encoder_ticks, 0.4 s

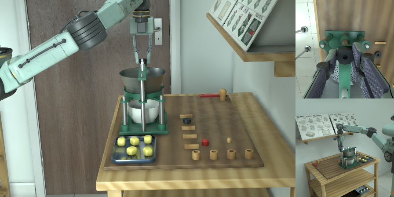R joints 18 117 -80 82 -64 102 -21, 691 252 234, 0 1 -100, 100 1 0, 27. Torso joints 618. Base. Camera 741 -1438 589, -2 96 -29, 100 1 -3
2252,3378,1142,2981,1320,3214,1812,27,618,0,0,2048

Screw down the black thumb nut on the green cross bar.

2255,3387,1133,2985,1327,3204,2391,0,618,0,0,2048
